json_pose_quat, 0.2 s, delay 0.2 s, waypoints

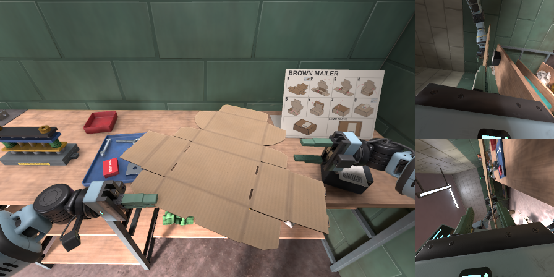R 529 -265 183, 7 100 -1, 0 -1 -100, 50. L 387 126 163, 3 -100 4, 11 -3 -99, 2. Base. Head 0 40. Camera 171 0 527, 77 0 -64, 0 -100 0
{"right": {"position": [0.529, -0.265, 0.183], "rotation": [0.704, -0.709, 0.025, -0.028], "gripper": 0.050}, "left": {"position": [0.387, 0.126, 0.163], "rotation": [0.048, 0.028, 0.694, -0.718], "gripper": 0.002}, "base": [0.000, 0.000, 0.000], "head": [0.001, 0.699]}

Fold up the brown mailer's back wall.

{"right": {"position": [0.528, -0.245, 0.173], "rotation": [0.700, -0.713, 0.025, -0.033]}, "left": {"position": [0.388, 0.125, 0.162], "rotation": [0.051, 0.028, 0.692, -0.720], "gripper": 0.000}, "head": [0.016, 0.698]}
